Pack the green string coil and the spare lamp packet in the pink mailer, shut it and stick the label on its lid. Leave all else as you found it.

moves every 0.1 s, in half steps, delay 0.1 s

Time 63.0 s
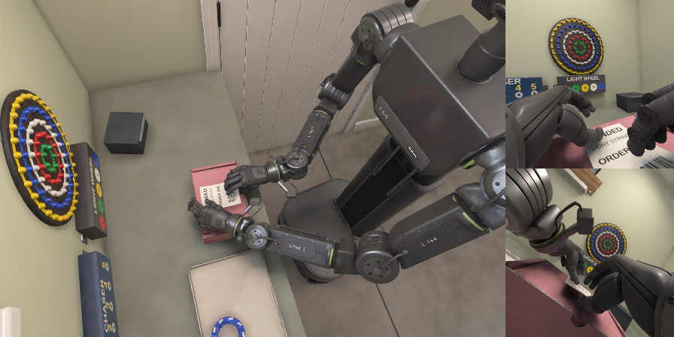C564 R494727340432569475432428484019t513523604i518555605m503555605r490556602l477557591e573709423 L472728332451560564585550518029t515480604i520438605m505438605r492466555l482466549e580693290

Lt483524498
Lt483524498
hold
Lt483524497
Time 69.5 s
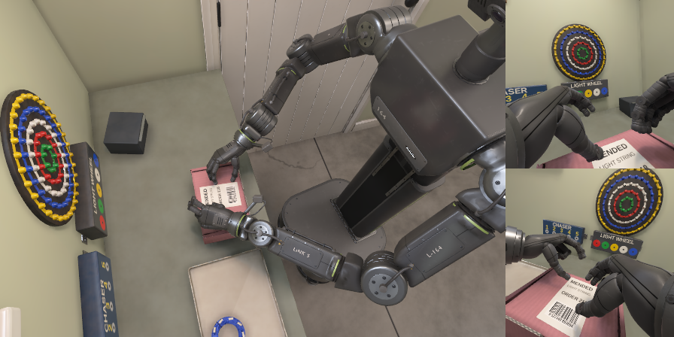C564 R487717351493580440406475478041t511512605i518565605m503565605r489566603l477568591e547690449 L476716327452563561586547520058t504504603i520433605m505433605r492466555l482466549e582684272

R474450631491506499500t501494499i500508500m500508500r501508500l500507500 L595460403496484475500t509497502i500488500m500489500
R473454628491506499500t501498500i500503500m500502500r500502500l500502500 L595466398496484472500m500491500
R474456622493506500500t501493500i500508500m500507500r500507500l500506499 L596466396496484472500t502506501i500490500m500489500
R481464595495504501500t500489500i500511500m500511500r500511500l500508497 L589468404496484475500t501502500i500496500m500495500
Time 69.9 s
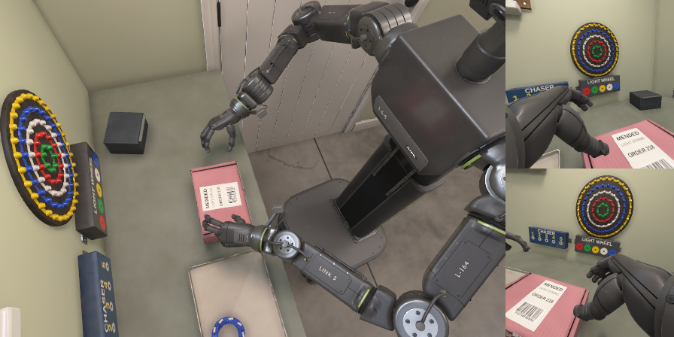C564 R482709372491577437405474483052t512507604i518572606m503571605r489572602l477574591e550674466 L491710311455571555590535527069t512502605i520420606m506420606r492466555l482466549e591668252

R490478557t500484500i500515500m500516500r500516500l500512495 L578472419496488479500t500507499i500493499m500492499e554416437
R497490524t500485499m500514500r500511500l500511495 L558480441497492485500t500506499i500494499m500493500e539436458
Ri500507499m500509500r500508499 Li500493499e520460477
Ri500504499r500504499 L515494483499498495500t500503499
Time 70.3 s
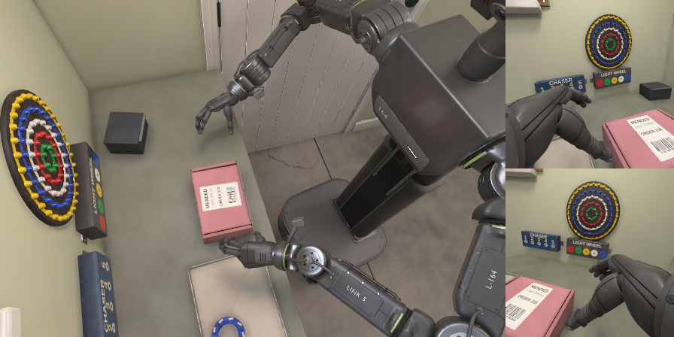C564 R480707379490576436405474484081t513491604i518587605m503588605r489587603l477587586e551667471 L501706300459575552591527532081t512509604i520411604m506411605r492466555l482466549e598657244

hold
hold
hold
hold
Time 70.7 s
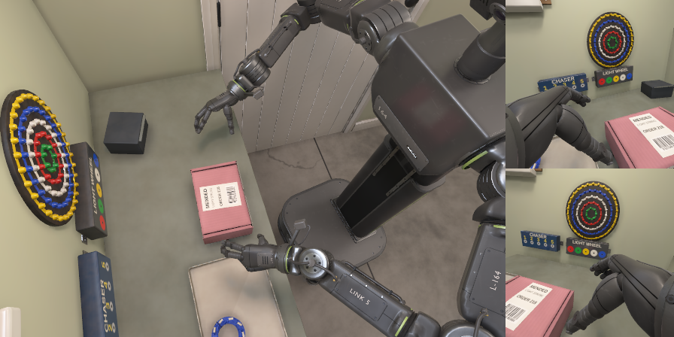C564 R480707379490576436405474484081t513489603i518589604m503589605r489590602l477588586e551667471 L502706300460576551591526532081t512510603i520412605m506411606r492466555l482466549e599656243

hold
R503498502
L504500500
hold
R504498500
L503498499
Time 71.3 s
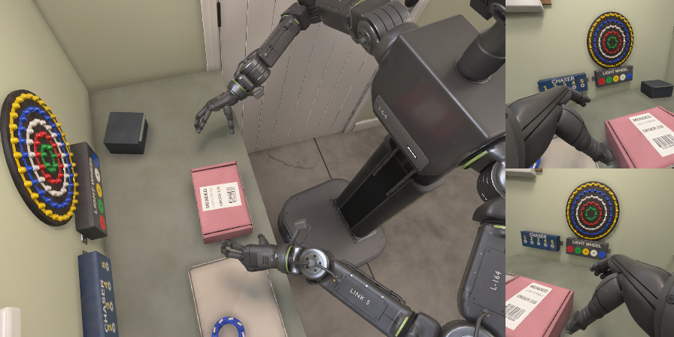C564 R480707380490576436405474484081t513489603i518589604m503589605r489590602l477588586e551667471 L502706300460576551591526532081t512510603i520412605m506411606r492466555l482466549e599656243

hold
hold
hold
hold
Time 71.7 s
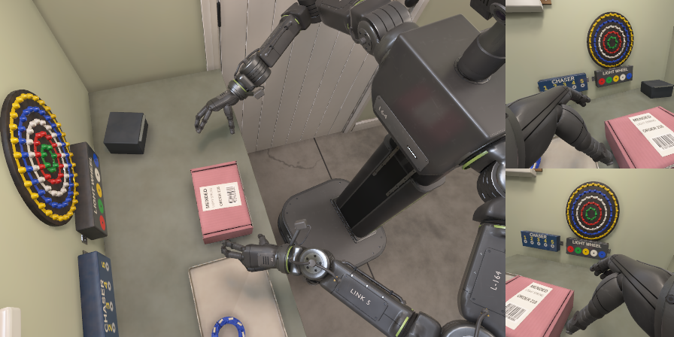C564 R480707380490576436405474484081t513489603i518589604m503589605r489590602l477588586e551667471 L502706299460576551591526532081t512510603i520412605m506411606r492466555l482466549e599656243

hold
hold
hold
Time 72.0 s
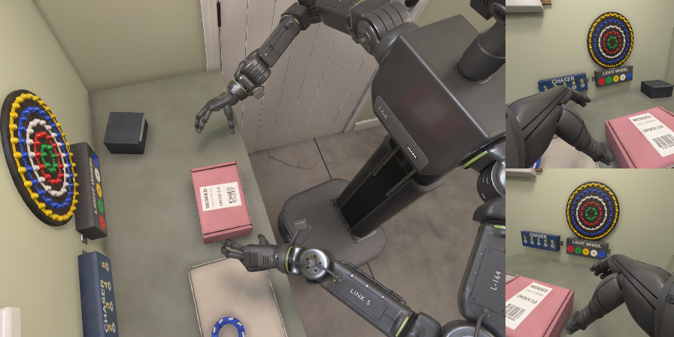C564 R480707380490576436405474484081t513489603i518589604m503589605r489590602l477588586e551667471 L502706299460576551591526532081t512510603i520412605m506411606r492466555l482466549e599656243

hold
hold
hold
hold
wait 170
done
